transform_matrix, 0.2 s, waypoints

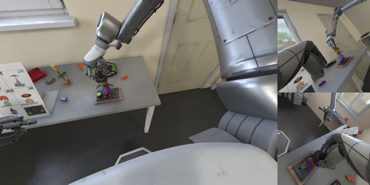R 560 56 184, 0 0 -100, -28 96 0, 38, tips 14 24 134, 26 78 136, 7 78 136, -11 43 71. L 402 355 142, 48 -62 -62, -43 45 -78, 0, tips 23 -48 87, 19 -52 134, 7 -47 80, -11 -44 71. Base. Camera 124 -19 552, 57 -19 -80, -31 -95 0
right matrix: -0.961 -0.277 0.002 0.560 -0.277 0.961 0.004 0.056 -0.003 0.003 -1.000 0.184; gripper: 0.038; thumb: 0.014 0.024 0.134; index: 0.026 0.078 0.136; middle: 0.007 0.078 0.136; ring: -0.011 0.043 0.071
left matrix: -0.768 -0.430 0.475 0.402 -0.639 0.454 -0.622 0.355 0.051 -0.781 -0.623 0.142; gripper: 0.000; thumb: 0.023 -0.048 0.087; index: 0.019 -0.052 0.134; middle: 0.007 -0.047 0.080; ring: -0.011 -0.044 0.071
base: 0.000 0.000 0.000

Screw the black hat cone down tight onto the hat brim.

right matrix: -0.718 -0.696 -0.001 0.563 -0.696 0.718 0.004 0.052 -0.002 0.004 -1.000 0.183; middle: 0.007 0.079 0.135
left matrix: -0.768 -0.430 0.475 0.402 -0.638 0.454 -0.622 0.354 0.051 -0.780 -0.623 0.142; index: 0.018 -0.052 0.134; middle: 0.007 -0.047 0.081
